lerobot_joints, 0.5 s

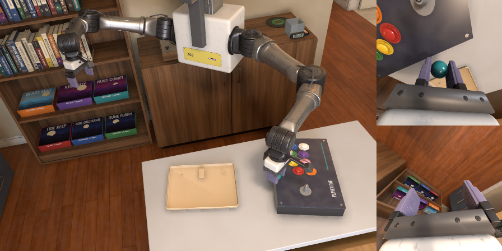R joints 115 56 -102 93 105 -97 122, 534 -360 1090, 1 2 -100, 100 7 2, 94. L joints 91 62 -93 68 -88 88 83, 571 544 933, 0 -1 -100, 97 -24 0, 33. Torso joints 337. Base. Camera 1331 727 1860, -62 -43 -66, -50 86 -10
{"right_j1.pos": 115.3, "right_j2.pos": 56.2, "right_j3.pos": -102.2, "right_j4.pos": 92.9, "right_j5.pos": 104.6, "right_j6.pos": -96.9, "right_j7.pos": 122.1, "right_grip.pos": 100, "left_j1.pos": 90.9, "left_j2.pos": 61.8, "left_j3.pos": -93.1, "left_j4.pos": 68.2, "left_j5.pos": -88.3, "left_j6.pos": 88.1, "left_j7.pos": 82.6, "left_grip.pos": 35, "t1.pos": 336.8, "forward.pos": 0.0, "left.pos": 0.0, "turn_left.pos": 0.0}

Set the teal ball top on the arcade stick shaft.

{"right_j1.pos": 115.3, "right_j2.pos": 56.2, "right_j3.pos": -102.3, "right_j4.pos": 92.9, "right_j5.pos": 104.6, "right_j6.pos": -97.0, "right_j7.pos": 122.0, "right_grip.pos": 100, "left_j1.pos": 91.0, "left_j2.pos": 63.3, "left_j3.pos": -92.0, "left_j4.pos": 53.7, "left_j5.pos": -89.0, "left_j6.pos": 89.5, "left_j7.pos": 85.4, "left_grip.pos": 25, "t1.pos": 336.8, "forward.pos": 0.0, "left.pos": 0.0, "turn_left.pos": 0.0}
